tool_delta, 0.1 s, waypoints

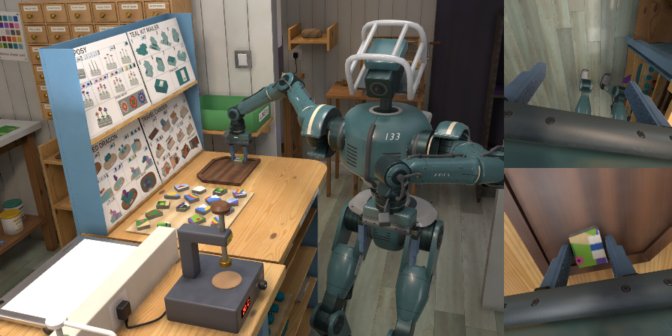R -101 856 2131, -1 100 0, -95 0 33, 47. L 281 676 1045, 0 100 0, -82 0 57, 110. Base. Camera 886, -2 39 92, 100 5 0

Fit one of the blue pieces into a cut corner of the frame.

R510497470500500498500 L500500499 B500500500
